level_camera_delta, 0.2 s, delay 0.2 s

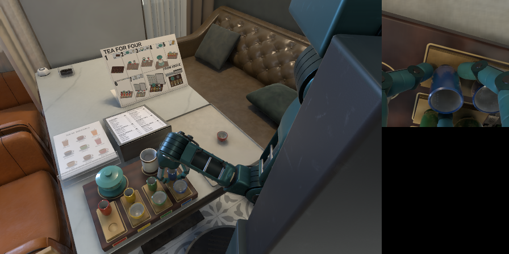R -56 665 446, 1 100 0, 31 0 -95, 34, tips 0 -25 152, 22 13 153, -22 12 153. Base. Camera 726, 1 69 72, 100 -2 0

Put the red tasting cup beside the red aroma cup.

R500495500500500500505t500497500i501501500m499501500 B500500500
